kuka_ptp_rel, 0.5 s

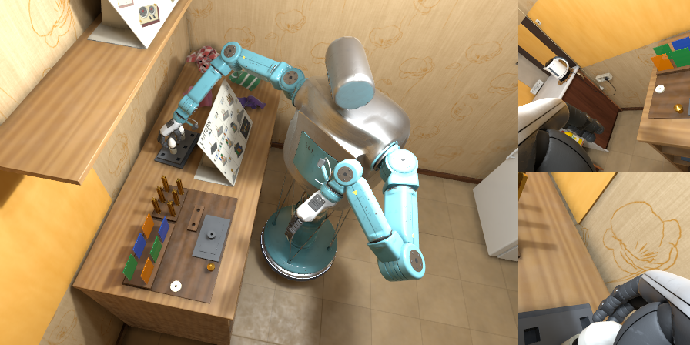R joints 64 84 -94 86 57 -24 47, 435 -575 91, 0 0 -100, 95 -31 0, 39, tips 15 20 125, 24 74 125, 6 73 125. L joints 84 44 -51 140 69 -115 80, 376 171 387, 0 0 -100, -100 0 0, 96, tips 15 12 123, 21 -106 124, 4 -106 125. Torso joints 377. Base. Camera 807 391 1271, -41 -41 -82, -77 63 7

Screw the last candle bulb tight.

R: PTP_REL {A1 -0.13, A2 0.02, A3 0.15, A4 0.19, A5 -0.82, A6 -0.32, A7 1.15}
R: GRIP(14.2)
R: SET_thumb({thumb_x -0.1, thumb_y 6.5, thumb_z -0.3})
R: SET_index({index_x -1.0, index_y -8.2, index_z 0.0})
R: SET_middle({middle_x 0.0, middle_y -8.2, middle_z 0.1})
